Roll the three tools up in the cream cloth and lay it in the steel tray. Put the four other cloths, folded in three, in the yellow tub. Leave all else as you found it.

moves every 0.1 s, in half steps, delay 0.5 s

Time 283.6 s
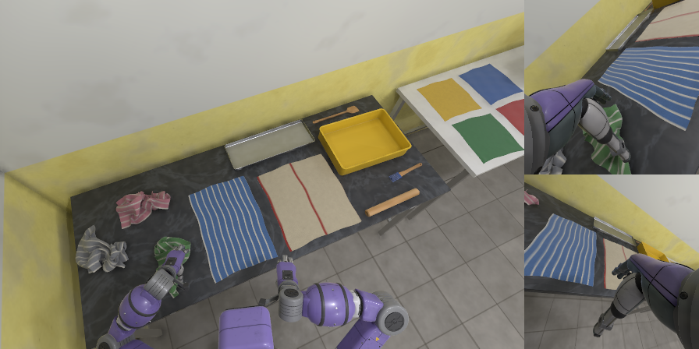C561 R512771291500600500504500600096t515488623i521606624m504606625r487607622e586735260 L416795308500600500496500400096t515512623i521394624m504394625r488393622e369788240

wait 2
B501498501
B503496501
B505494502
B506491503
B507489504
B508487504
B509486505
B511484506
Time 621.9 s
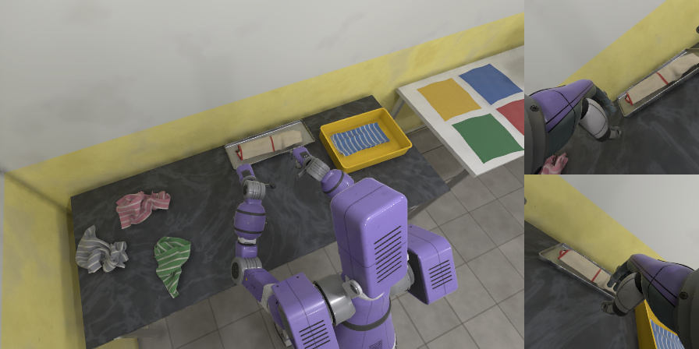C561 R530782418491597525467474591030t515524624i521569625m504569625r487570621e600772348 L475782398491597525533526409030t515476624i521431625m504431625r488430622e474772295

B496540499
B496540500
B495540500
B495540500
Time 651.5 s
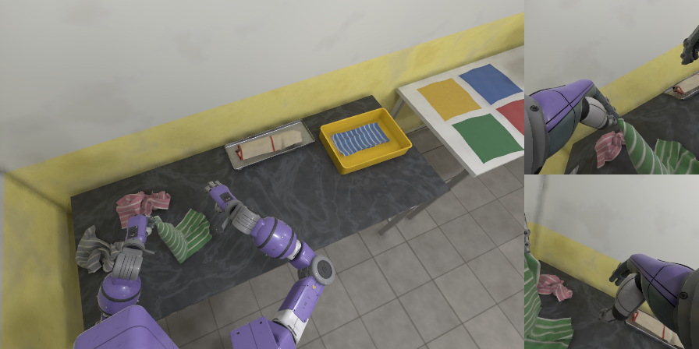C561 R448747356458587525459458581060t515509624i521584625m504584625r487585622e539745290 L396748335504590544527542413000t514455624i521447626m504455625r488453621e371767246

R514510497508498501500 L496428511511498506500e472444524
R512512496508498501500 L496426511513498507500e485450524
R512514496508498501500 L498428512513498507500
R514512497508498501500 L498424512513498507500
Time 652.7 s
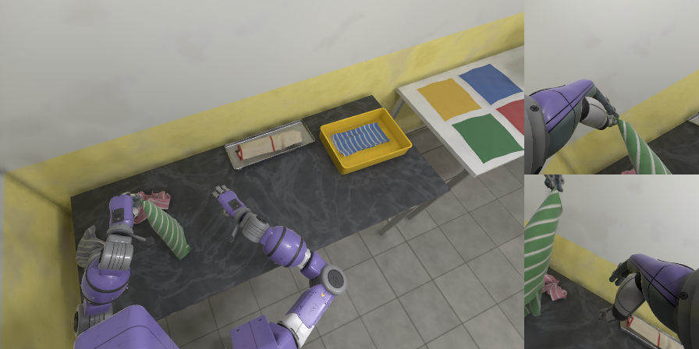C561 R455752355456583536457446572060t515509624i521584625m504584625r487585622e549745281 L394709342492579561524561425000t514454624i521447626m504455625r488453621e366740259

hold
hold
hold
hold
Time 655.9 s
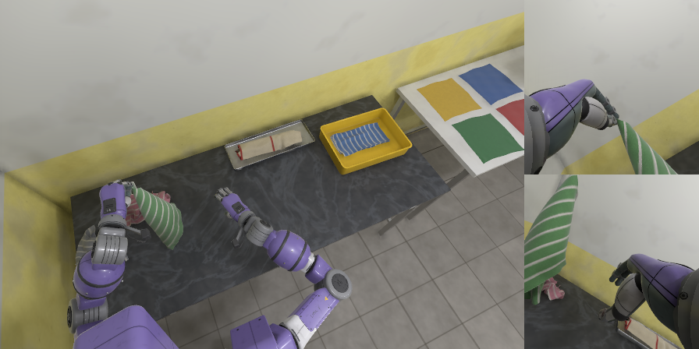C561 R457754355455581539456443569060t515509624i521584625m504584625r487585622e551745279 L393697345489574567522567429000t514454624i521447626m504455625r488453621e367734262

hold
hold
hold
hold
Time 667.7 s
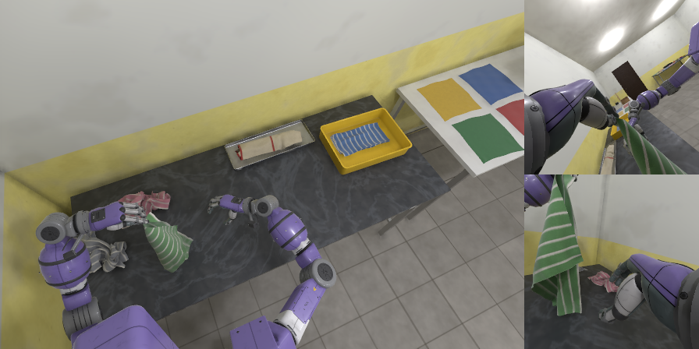C561 R452767348446582480424463553060t515509624i521584625m504584625r487585622e540748288 L405708323564574520429567478000t514453623i521447626m504455625r488453621e363738258

hold
hold
hold
hold
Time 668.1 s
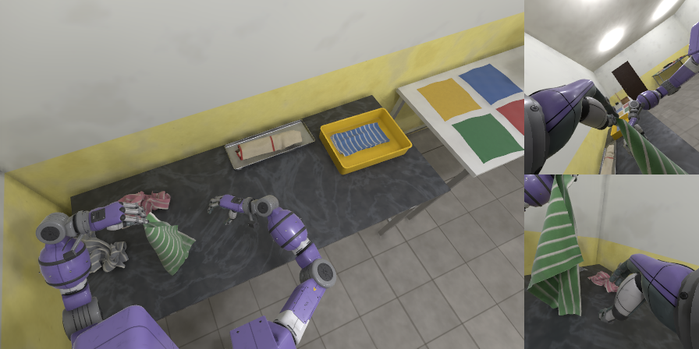C561 R452767348446582480424463553060t515509624i521584625m504584625r487585622e540748288 L405708323564574520429567478000t514453623i521447626m504455625r488453621e363738258

hold
hold
hold
hold
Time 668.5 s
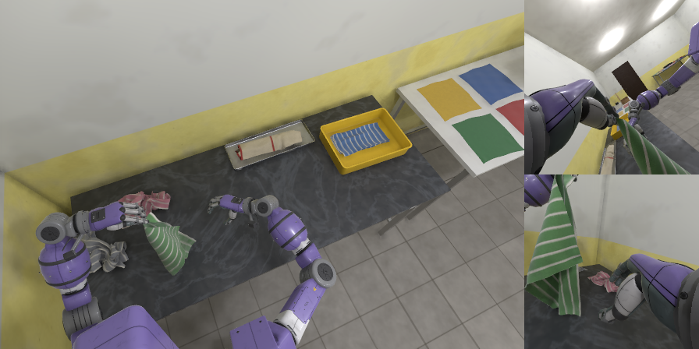C561 R452767348446582480424463553060t515509624i521584625m504584625r487585622e540748288 L405708323564574520429567478000t514453623i521447626m504455625r488453621e363738258

hold
hold
hold
hold
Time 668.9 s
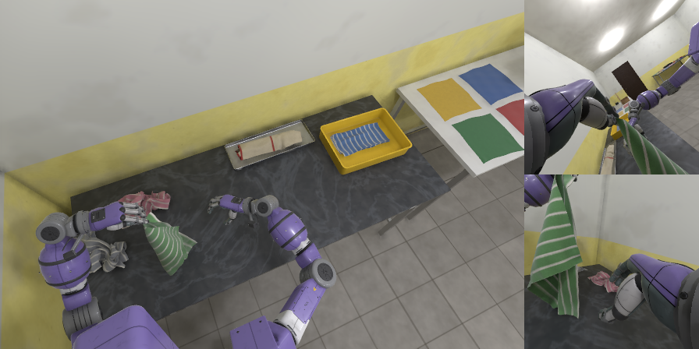C561 R452767348446582480424463553060t515509624i521584625m504584625r487585622e540748288 L405708323564574520429567478000t514453623i521447626m504455625r488453621e363738258

hold
hold
hold
hold
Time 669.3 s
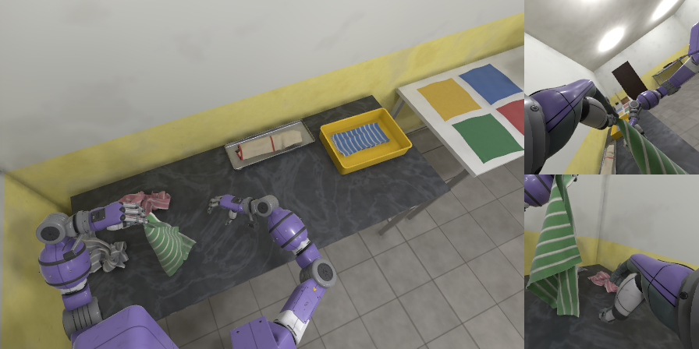C561 R452767348446582480424463553060t515509624i521584625m504584625r487585622e540748288 L405708323564574520429567478000t514453623i521447626m504455625r488453621e363738258

hold
hold
hold
hold
hold
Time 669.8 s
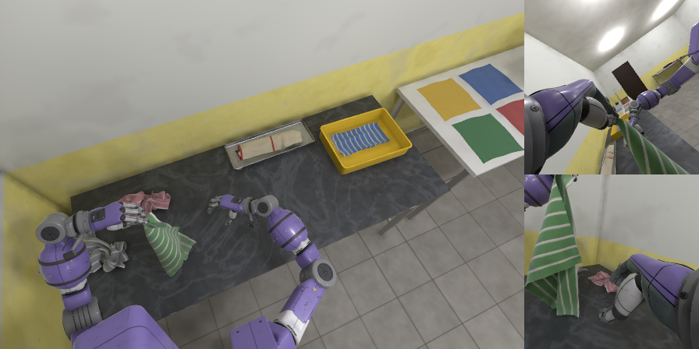C561 R452767348446582480424463553060t515509624i521584625m504584625r487585622e540748288 L405708323564574520429567478000t514453623i521447626m504455625r488453621e363738258

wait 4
R493498502499496497500t500506500i500494500m500494500r500495500
R486494503497492497500t500512500i500489500m500489500r500489500
R477490505495490496500t500512500i500488500m500488500r500488500
R471486504496486494500t500511500i500490500m500490500r500489500
R466486505494484494500t501507499i500495499m500498499
R464486506492482493500t500499500i500498500m500498500r500498500
R462486505492482493500t500499500r500499500
R462486505494482494500t501512497i500493498m500495499
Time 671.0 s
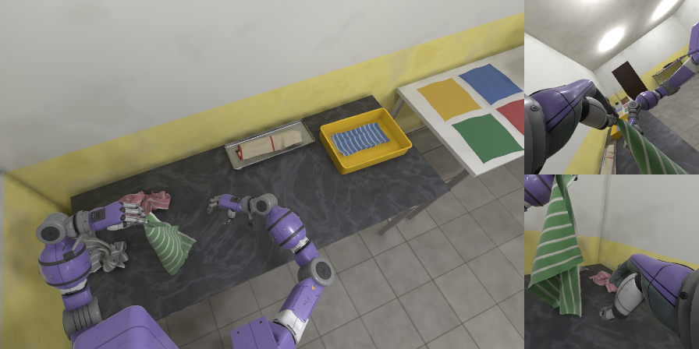C561 R450766348448582477422465551044t515517624i521576625m504576625r487577622e536748291 L405708323564574520429567478000t514453623i521447626m504455625r488453621e363738258

R461488501494482494500t500501500i500499500m500498500
R463488502492482493500t500505499i500497499m500498499
R461488501492480493500t499495501i500503501m500501500
R460490500494480494500t500497501m500501501
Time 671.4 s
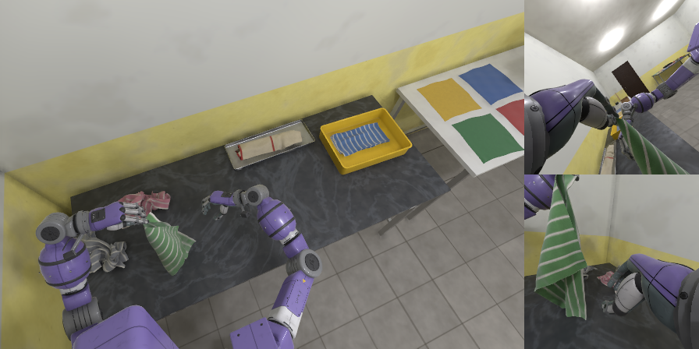C561 R443763349455583466414471542031t515524624i521569625m504571625r487569622e525746299 L405708323564575520429567478000t514453623i521447626m504455625r488453621e363738258

R460492499494482492500m500501501
R460490499494482492500
R461490497495482490500
R461492497497482490500
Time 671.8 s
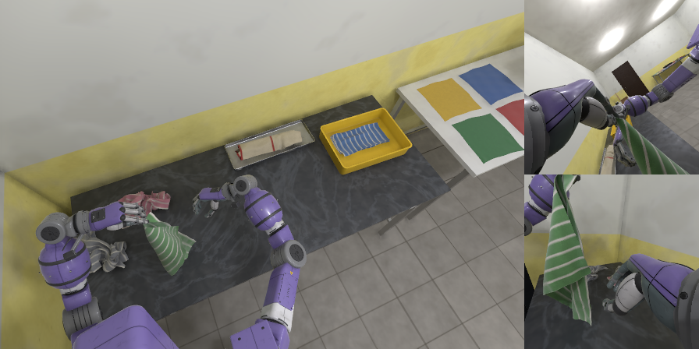C561 R436761350464582456408477532023t515529623i521566624m504567624r487569622e511741305 L405708323564575520429567478000t514453623i521447626m504455625r488453621e363738258

R463496497496482492500
R466496494496484492500
R471500485498488493500
R478504479498490495500
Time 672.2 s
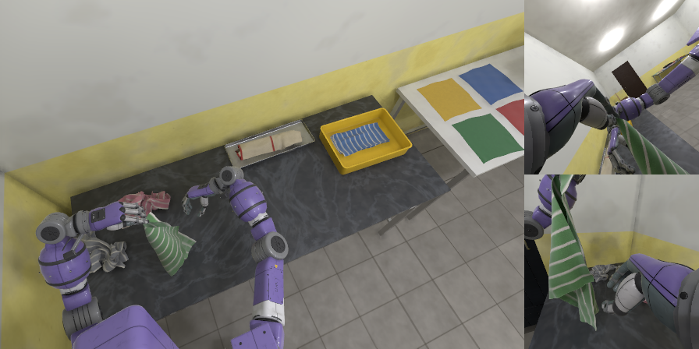C561 R428759349476582448403483519028t515525624i521568625m504568625r487569622e494734309 L405708323564575520429567478000t514453623i521447626m504455625r488453621e363738258

R487510483e502514501
R493508485e542538508
R500508489e544538507
R502504494500500500500
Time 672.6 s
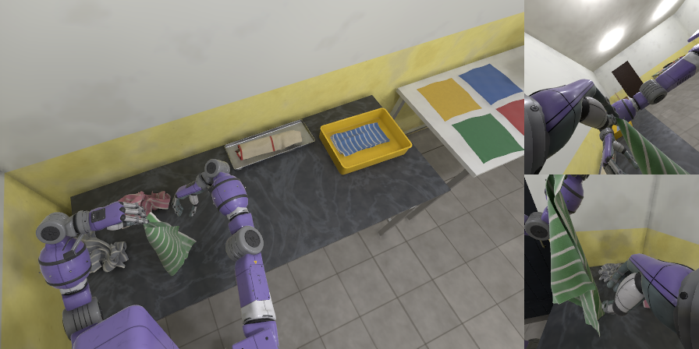C561 R420757348487581443401489507028t515525624i521568625m504568625r487569622e474722308 L405708323564574520429567478000t514453623i521447626m504455625r488453621e363738258

hold
R498500499
hold
hold
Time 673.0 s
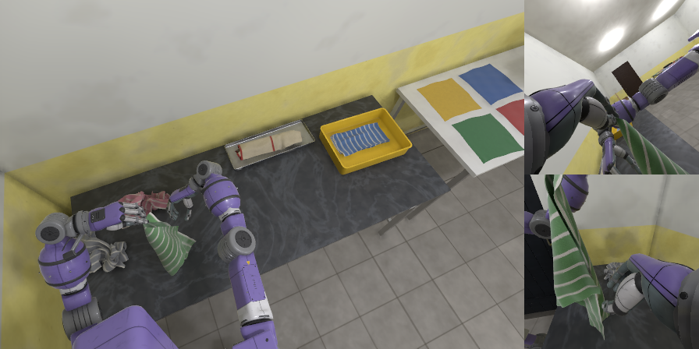C561 R418759344491581442400491504028t515525624i521568625m504568625r487569622e479727308 L405708323564574520429567478000t514453623i521447626m504455625r488453621e363738258

hold
hold
R497500497
R494502494
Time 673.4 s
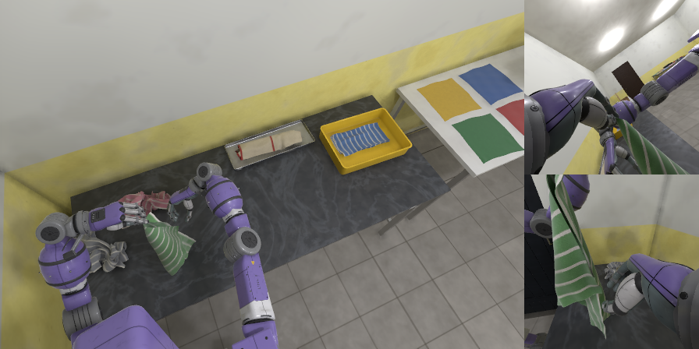C561 R418759343491581442400491504028t515525624i521568625m504568625r487569622e479727308 L404708323564574520429567478000t514453623i521447626m504455625r488453621e363738258

R491502490
R491502488
R495506485
R500510483497498501500
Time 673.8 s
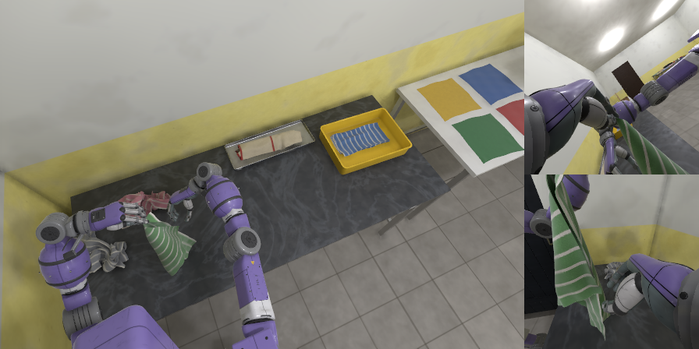C561 R418759343491581442400491504028t515525624i521568625m504568625r487569622e479728308 L405708323564574520429567478000t514453623i521447626m504455625r488453621e363738258

R505508480
R509508482500500500500
R512506483
R515504486
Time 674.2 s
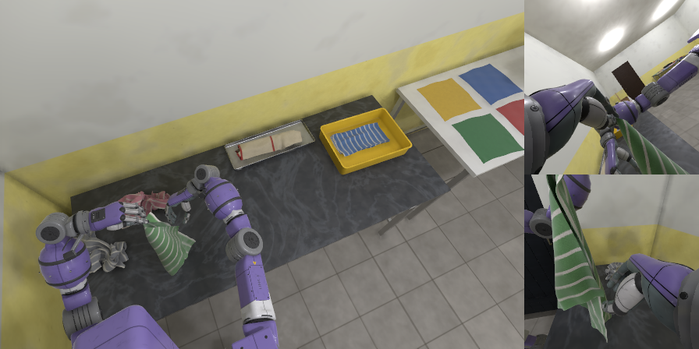C561 R416760341491581442400492504028t515525624i521568625m504568625r487569622e482731308 L404708323564574520429567478000t514453623i521447626m504455625r488453621e363738258

R515502493
R516502497
R513500500
R508500501
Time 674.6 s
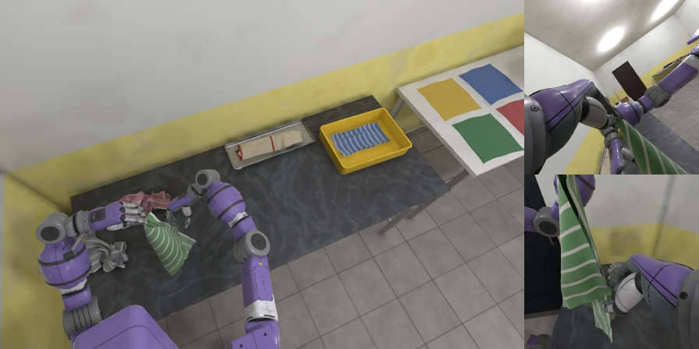C561 R417762337491581442400491503028t515525624i521568625m504568625r487569622e488736308 L405708323564574520429567478000t514453623i521447626m504455625r488453621e363738258

R504500501
R502500501
hold
hold
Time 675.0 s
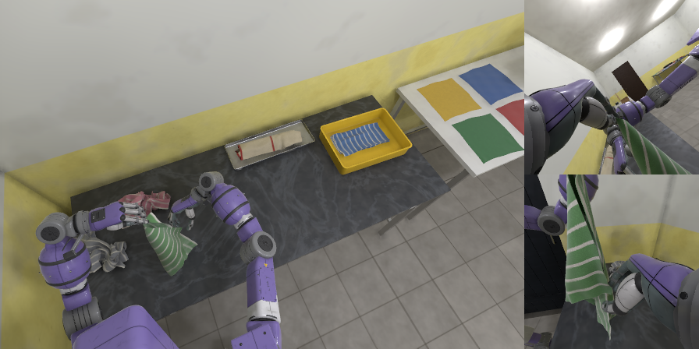C561 R421762336491581442400491503028t515525624i521568625m504568625r487569622e492738308 L405708323564574520429567478000t514453623i522447626m504455625r488453621e363738258

hold
hold
hold
hold
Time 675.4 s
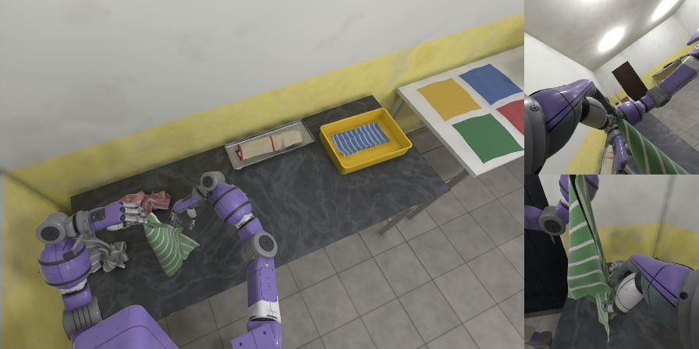C561 R421762336491581442400491503028t515525624i521568625m504568625r487569622e492738308 L405708323564574520429567478000t514453623i522447626m504455625r488453621e363738258

hold
hold
hold
hold
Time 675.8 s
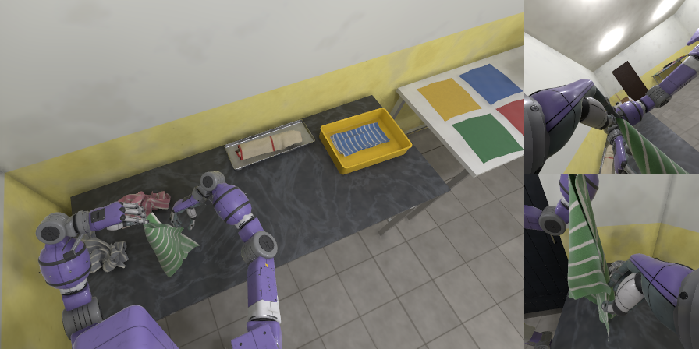C561 R421762336491581442400491503028t515525624i521568625m504568625r487569622e492738308 L405708323564574520429567478000t514453623i522447626m504455625r488453621e363738258

hold
hold
hold
hold
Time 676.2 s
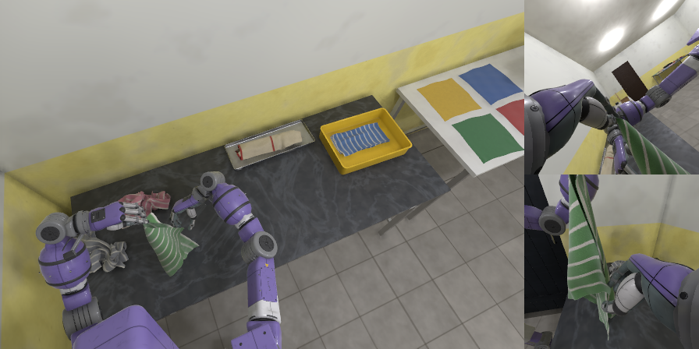C561 R421762336491581442400491503028t515525624i521568625m504568625r487569622e492738308 L405708323564574520429567478000t514453623i522447626m504455625r488453621e363738258

hold
R499500496t500505500i500496500m500495500r500494500
R497500490
R497500490t500505500i500496500m500495500r500494499
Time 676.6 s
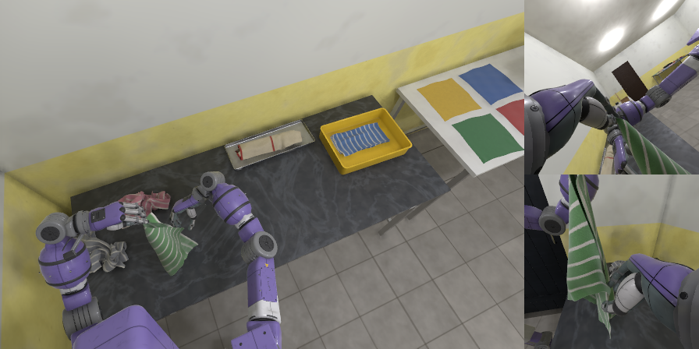C561 R421762336491581442400491503028t515525624i521568625m504568625r487569622e492738308 L405708323564574520429567478000t514453623i522447626m504455625r488453621e363738258

R497500490t500504500i500496500m500495500r500494499
Rt500504500i500496500m500495500r500494500
Rt500504500i500496500m500494500
Rt500504500i500495500m500494500r500495500
Rt500504500i500495500m500494500r500494500
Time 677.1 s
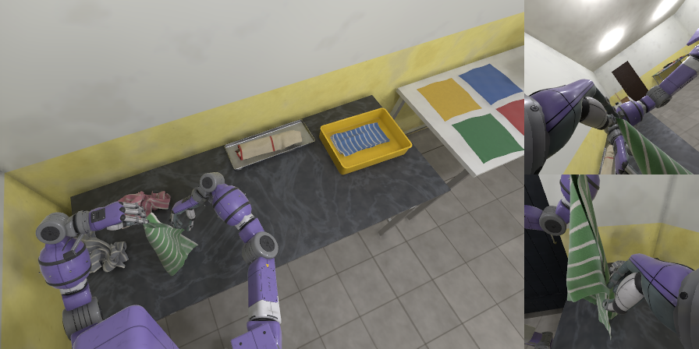C561 R421762334491581442400491503019t515530624i521564625m504564625r487563622e493738307 L405708323564574520429567478000t514453623i522447626m504455625r488453621e363738258

Rt500504500i500495500m500494500r500494500
Rt500505500i500495500m500494500r501494500
Rt500505500i500495500m500494500r501495500
Rt500505500i500494500
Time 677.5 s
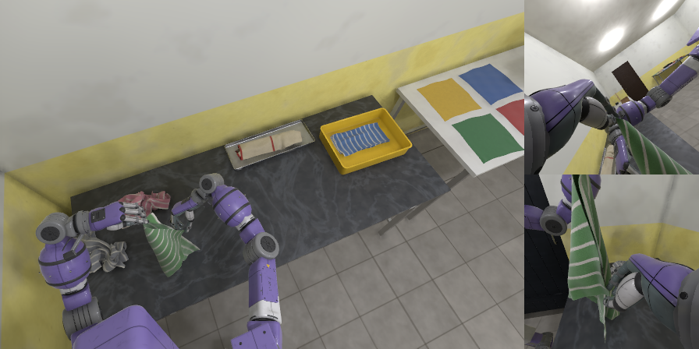C561 R420762334491581442400491503008t515535624i521559625m504557626r487556622e494739307 L405708323564574520429567478000t514453623i522447626m504455625r488453621e363738258

Rt500508499i500493499
Rt500506498i500496499m500496498
Rt501520493i499489496m501492496
Rt503534485i498482492m502488493
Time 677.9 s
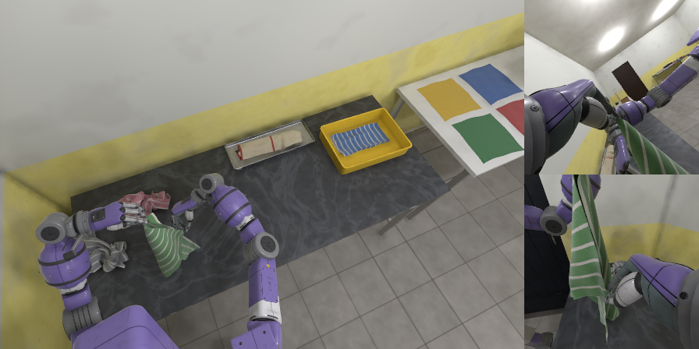C561 R420762334491581442400491503000t515537625i521554626m504551627r488549622e494739307 L405708323564574520429567478000t514453623i522447626m504455625r488453621e363738258

Rt505543477i497478488m502485491
hold
hold
Ri497478489
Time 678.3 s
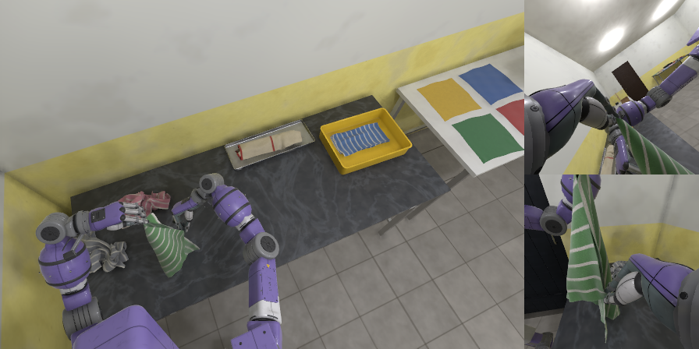C561 R420762334491581442400491503000t515537626i521550626m503550627r488547622e494739307 L405708323564574520429567478000t514453623i522447626m504455625r488453621e363738258

Rt506534480i497479489
hold
hold
hold
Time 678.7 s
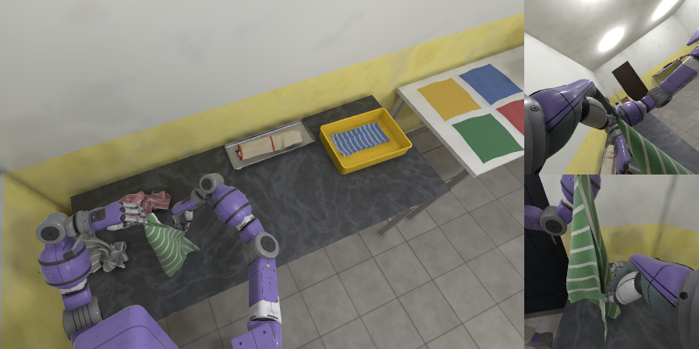C561 R420762334491581442400491503000t514545623i522550625m504546625r488547622e494739307 L405708323564574520429567478000t514453623i522447626m504455625r488453621e363738258

hold
Rt507532481
hold
hold
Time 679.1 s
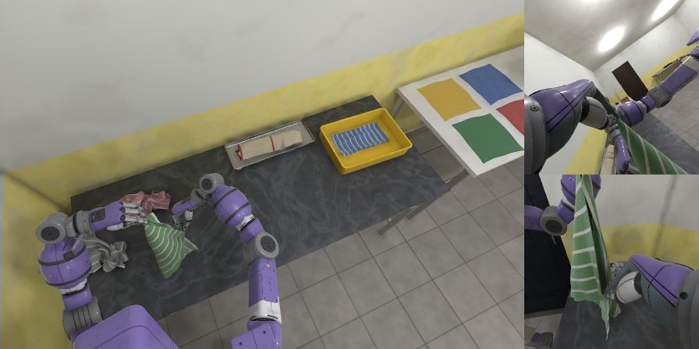C561 R420762334491581442400491503000t513547623i521551626m504547625r488547622e494739307 L405708323564574520429567478000t514453623i522447626m504455625r488453621e363738258

Ri497477488
hold
hold
hold
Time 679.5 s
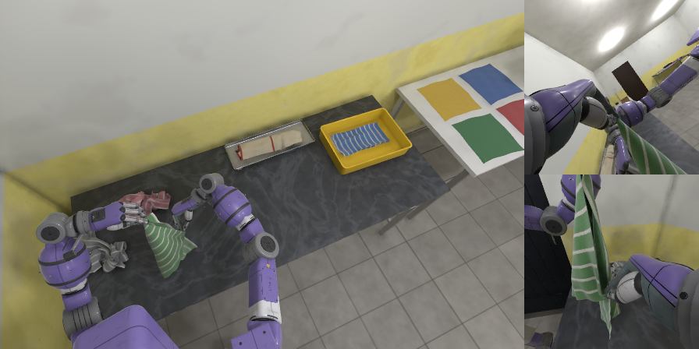C561 R420762334491581442400491503000t513548623i522551626m504547625r488547622e494739307 L405708323564574520429567478000t514453623i522447626m504455625r488453621e363738258

hold
hold
hold
hold
